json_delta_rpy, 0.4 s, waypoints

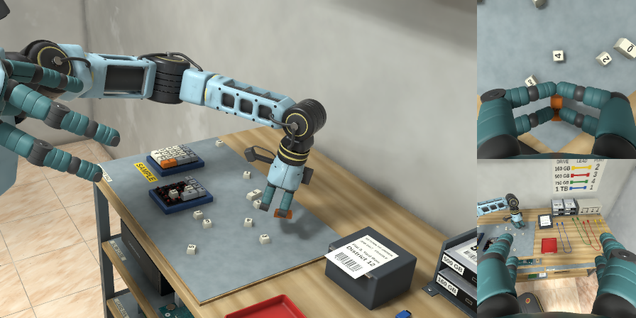R 430 -33 464, 48 74 -48, 84 -55 -1, 112, tips 19 -66 131, 19 66 131, -19 66 131, -19 -66 131. L 411 504 55, -19 -5 -98, -27 96 1, 0, tips 19 7 108, 19 -7 108, -19 -11 109, -19 11 109. Base. Camera 805 -400 705, -41 78 -48, 87 49 5

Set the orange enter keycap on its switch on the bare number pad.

{"right": {"position": {"x": 0.1, "y": -0.1, "z": -0.1}}, "left": {"position": {"x": -23.4, "y": -0.2, "z": 0.7}, "rotation": {"roll": 0.0, "pitch": -0.2, "yaw": -12.8}, "thumb": {"thumb_x": 0.0, "thumb_y": -1.0, "thumb_z": -1.2}, "index": {"index_x": 0.0, "index_y": 1.1, "index_z": -0.7}, "middle": {"middle_x": 0.0, "middle_y": 2.4, "middle_z": -1.4}, "ring": {"ring_x": 0.0, "ring_y": -2.5, "ring_z": -1.4}}}
